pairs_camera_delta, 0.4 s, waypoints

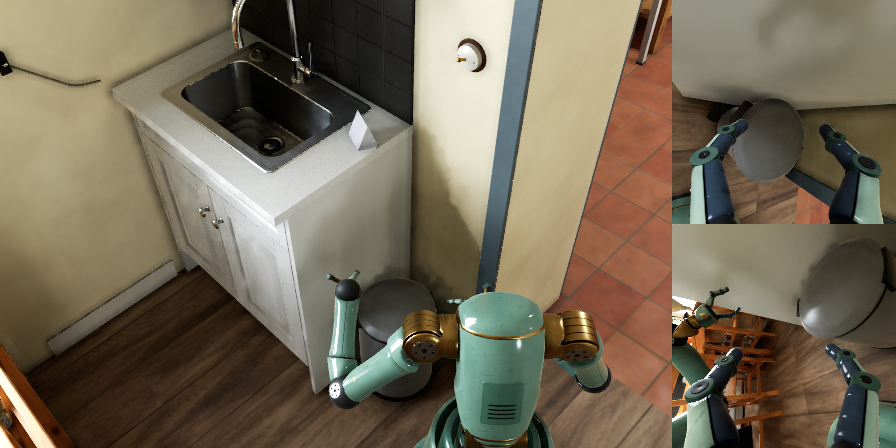R 335 226 1926, -83 4 55, 52 38 76, 65, tips 0 -39 97, 0 38 97. L 39 168 1961, 4 -3 100, 53 -85 -5, 56, tips 0 34 96, 0 -33 97. Camera 2115, -6 -69 -72

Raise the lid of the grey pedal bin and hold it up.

R: position x=-52 y=+85 z=+78 rotation rx=-13.2 ry=-2.8 rz=+19.8 grip=+1 thumb thumb_x=+0 thumb_y=+0 thumb_z=+0 index index_x=+0 index_y=+0 index_z=+0 | L: position x=+6 y=+91 z=+104 rotation rx=-3.2 ry=+0.1 rz=-22.1 grip=+1 thumb thumb_x=+0 thumb_y=+0 thumb_z=+0 index index_x=+0 index_y=+0 index_z=+0
